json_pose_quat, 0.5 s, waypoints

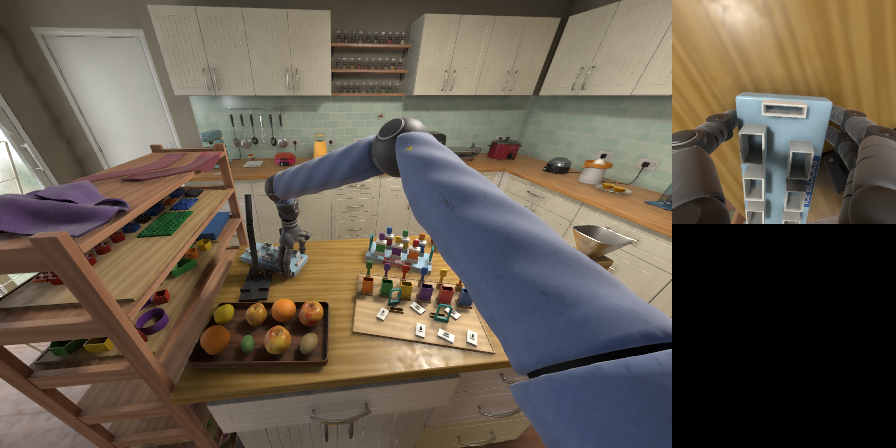R 907 99 29, 0 -1 -100, -89 45 0, 112, tips 0 -69 177, 15 66 178, -15 66 178. Base. Head -5 30. Camera 149 -10 640, 86 -8 -50, -9 -100 0
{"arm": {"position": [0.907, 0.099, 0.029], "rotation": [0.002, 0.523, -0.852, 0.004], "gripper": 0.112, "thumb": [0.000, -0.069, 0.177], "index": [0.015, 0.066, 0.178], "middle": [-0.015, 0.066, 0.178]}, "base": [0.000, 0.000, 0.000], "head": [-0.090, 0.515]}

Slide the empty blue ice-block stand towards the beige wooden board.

{"arm": {"position": [0.905, 0.090, 0.029], "rotation": [0.003, 0.522, -0.853, 0.003], "gripper": 0.098, "thumb": [0.000, -0.052, 0.177], "index": [0.015, 0.052, 0.178], "middle": [-0.015, 0.052, 0.179]}, "head": [-0.088, 0.515]}
